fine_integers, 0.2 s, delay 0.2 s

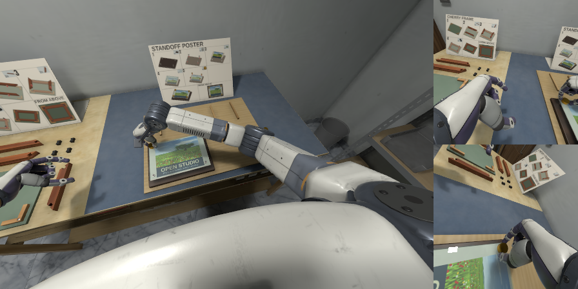R 527 167 67, 0 0 -100, 55 83 0, 11, tips 13 28 125, 17 63 126, 6 45 70, -10 42 61, -21 41 56. L 428 401 150, 28 -58 -77, -90 -44 0, 38, tips 11 -9 124, 21 -88 125, 5 -36 72, -9 -34 63, -20 -35 59. Base. Head -15 56. Camera 119 -18 585, 54 -14 -83, -26 -97 0
52704,16686,6678,-9078,-30068,-54,1053,1253,2826,12512,1722,6266,12564,644,4493,6961,-1005,4204,6132,-2138,4087,5556,42782,40108,14993,22524,-14043,8208,3765,1123,-926,12395,2129,-8799,12497,535,-3582,7202,-898,-3438,6302,-2026,-3507,5866,0,0,0,-2620,9788

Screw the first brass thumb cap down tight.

52671,16673,6699,-9087,-30064,-46,1713,1645,2385,12492,1453,6835,12556,644,4486,6875,-1009,4201,6128,-2106,4089,5571,42772,40101,15000,22525,-14043,8209,3721,1135,-930,12354,2174,-8747,12540,535,-3558,7236,-905,-3387,6381,-1969,-3523,5861,-1,14,0,-2626,9786
